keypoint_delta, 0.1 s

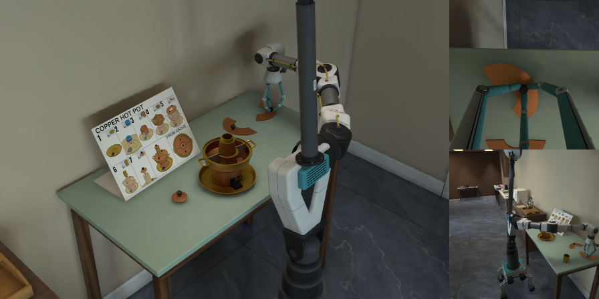R 215 1427 2365, 0 100 0, 29 0 -96, 15, tips 0 -15 199, 11 6 200, -12 7 199. Base. Camera 1449, 0 58 82, 100 0 0

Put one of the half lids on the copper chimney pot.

R500488496501500495498500503t500523491i473484486m527485487 B500500500
